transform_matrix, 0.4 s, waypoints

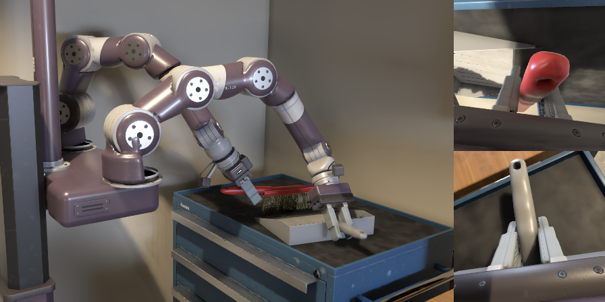R 503 -409 991, -16 -61 -78, -97 25 1, 26. L 437 -146 1025, 57 -14 -81, 25 97 1, 26. Camera -419 -1194 1435, 58 79 -21, 81 -59 2
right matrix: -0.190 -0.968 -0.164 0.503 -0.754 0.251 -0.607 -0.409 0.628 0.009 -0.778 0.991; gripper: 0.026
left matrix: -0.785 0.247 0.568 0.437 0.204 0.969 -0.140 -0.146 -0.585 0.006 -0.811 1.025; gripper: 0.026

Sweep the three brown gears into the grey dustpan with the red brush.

right matrix: -0.188 -0.967 -0.170 0.503 -0.754 0.253 -0.606 -0.409 0.629 0.014 -0.777 0.991; gripper: 0.000
left matrix: -0.788 0.254 0.561 0.437 0.206 0.967 -0.148 -0.146 -0.580 -0.001 -0.814 1.039; gripper: 0.000
